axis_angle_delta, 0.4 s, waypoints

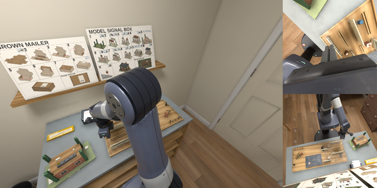R 413 110 163, 0 -1 -100, 93 -36 0, 4. Base. Camera 15 111 755, 68 -39 -62, -50 -87 0

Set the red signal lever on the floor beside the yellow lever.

position: 1.2 14.7 2.0; rotation: 0.02 0.00 1.00 19.6; gripper: 0.0
base: 0.0 0.0 0.0
